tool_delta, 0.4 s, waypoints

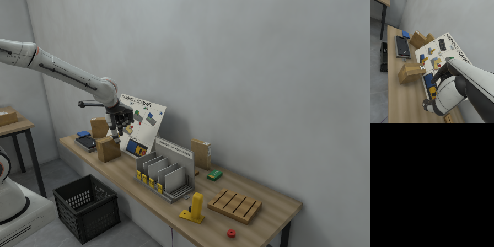R -327 485 1168, 6 100 4, 0 -4 100, 36, tips 22 27 177, 22 106 178, 9 61 105, -14 57 93, -30 55 84. Base. Camera 643, -1 35 94, 100 3 0

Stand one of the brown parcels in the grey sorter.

R549543506495497449504t500496500i500503500m500500500r500500500l500500499
